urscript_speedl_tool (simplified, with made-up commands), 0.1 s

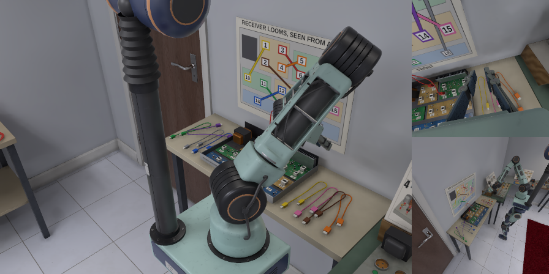R 344 760 1089, 56 70 44, 65 -4 -76, 25. Base. Camera 991, -3 55 84, 100 6 0

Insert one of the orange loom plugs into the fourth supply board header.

speedl(in_tool([0.070, 0.099, 0.094, -0.44, -0.13, -0.10]), a=5)
rq_move(209)
set_base([0.000, 0.000, 0.00])
